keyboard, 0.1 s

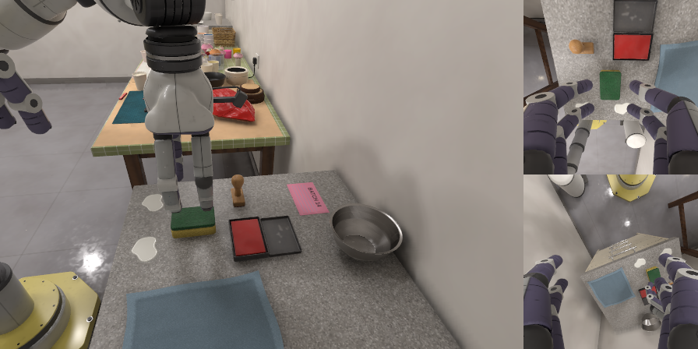R -356 176 260, 0 100 0, 20 0 98, 202, tips 30 -117 235, 29 116 235, -29 116 235, -29 -116 235. L -132 362 473, 0 100 0, 19 0 -98, 78, tips 29 52 234, 29 -51 234, -29 -51 234, -29 51 234. Camera 1352, 2 57 82, 100 -4 0

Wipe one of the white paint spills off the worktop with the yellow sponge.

L> f7
